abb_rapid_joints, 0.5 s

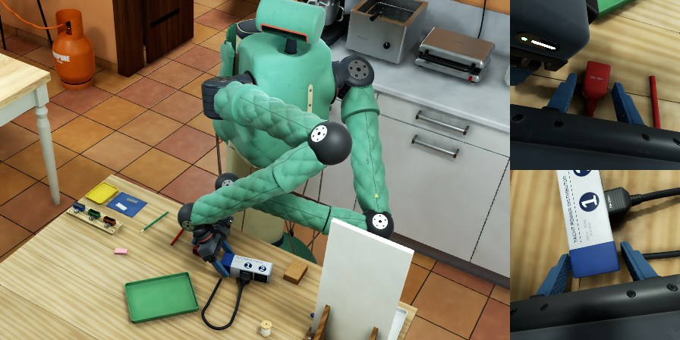R joints 109 -17 137 139 -68 -85 1, 479 -348 23, 32 48 -82, 83 -56 0, 73. L joints 59 -7 -99 118 -163 86 71, 370 -398 21, 45 -55 -71, -77 -63 0, 53. Torso joints 614. Camera 1795 -855 1516, -72 31 -62, 36 93 6
T_ROB_R: MoveAbsJ [109.0,-16.6,136.8,139.4,-68.1,-85.1,1.1], vmax, fine, tool0;
T_ROB_R: g_MoveTo 73.0;
T_ROB_L: MoveAbsJ [59.1,-6.7,-99.2,118.1,-162.9,86.1,71.4], vmax, fine, tool0;
T_ROB_L: g_MoveTo 52.5;
Set_torso [613.8];

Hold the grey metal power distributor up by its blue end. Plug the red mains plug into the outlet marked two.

T_ROB_R: MoveAbsJ [108.7,-16.7,137.0,139.2,-67.5,-85.0,1.0], vmax, fine, tool0;
T_ROB_R: g_MoveTo 33.0;
T_ROB_L: MoveAbsJ [58.9,-6.7,-99.3,117.8,-163.0,85.8,71.4], vmax, fine, tool0;
T_ROB_L: g_MoveTo 12.5;
